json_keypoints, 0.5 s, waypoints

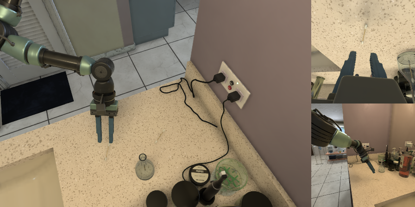R 352 -329 79, 13 -52 -85, 93 35 -8, 26. Camera 635 -546 762, -22 50 -83, 92 38 -1
{"arm": {"points": [336.4, -266.7, 180.5, 330.4, -337.0, 80.8, 373.0, -320.9, 77.3]}}

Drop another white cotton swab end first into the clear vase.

{"arm": {"points": [327.8, -267.5, 118.0, 324.2, -335.0, 16.2, 367.9, -321.7, 16.1]}}
